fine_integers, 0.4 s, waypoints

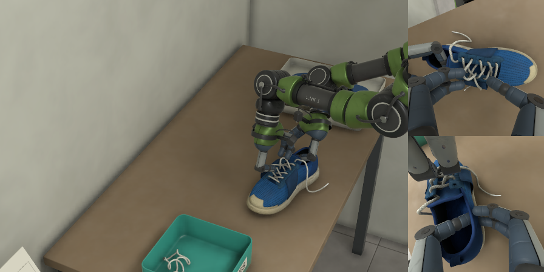R 483 13 54, 36 56 -75, 83 -56 -1, 0, tips 0 -11 128, 12 4 128, -12 10 132. L 486 94 95, -22 -25 -94, 24 92 -30, 34, tips 0 26 129, 12 -25 131, -12 -25 130. Base. Camera 23 1438 1213, 37 -72 -59, -89 -45 -1
48315,1326,5354,-23434,-12432,-8847,33,0,-1079,12752,1152,351,12821,-1152,977,13223,48567,9428,9477,-4097,-28942,4174,3429,0,2623,12931,1152,-2511,13067,-1151,-2520,13046,0,0,0

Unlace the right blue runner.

48215,1377,4795,-23405,-12457,-8905,0,0,329,11852,1151,-522,12246,-1152,-627,12217,48567,9876,12677,-4733,-29123,6179,3438,0,2580,12918,1151,-2525,13059,-1151,-2597,13004,-10,-17,-8
